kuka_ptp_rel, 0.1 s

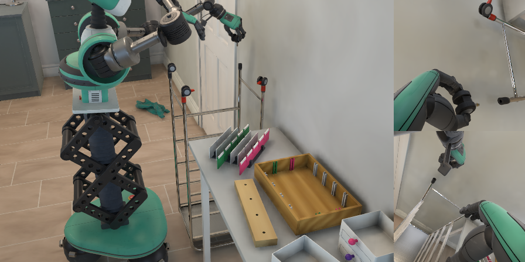R joints 119 18 -83 106 -102 96 -93, 427 58 395, 0 0 -100, 100 0 0, 96, tips 15 -12 123, 21 106 124, 4 106 125, -13 107 122, -28 104 102. L joints 78 28 -44 73 50 -72 -35, 704 190 334, 43 33 -84, -61 80 1, 30, tips 15 -21 124, 23 -67 125, 7 -66 125, -10 -43 56, -22 -41 51. Torso joints 265. Base. Camera 27 -1717 927, 20 85 -49, 97 -25 -3

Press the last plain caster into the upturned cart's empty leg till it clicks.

R: PTP_REL {A1 0.01, A2 -0.07, A3 0.00, A4 -0.04, A5 0.00, A6 0.02, A7 0.02}
L: PTP_REL {A1 -1.06, A2 -0.42, A3 -0.15, A4 -1.59, A5 -0.18, A6 1.54, A7 -0.45}
L: GRIP(15.9)
